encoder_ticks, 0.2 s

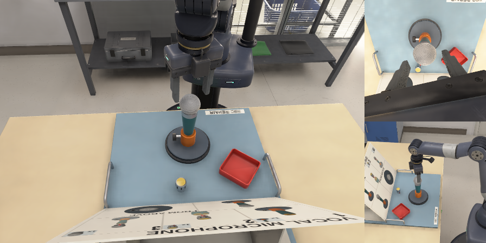R joints 5 27 73 0 80 146, 524 -39 217, 0 0 -100, -49 87 0, 66. Torso joints 455. Camera 957 -11 606, -66 -7 -75, -13 99 2
2103,2355,2877,2047,2959,3706,66,455

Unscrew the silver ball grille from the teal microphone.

2104,2372,2915,2047,2903,3705,66,455
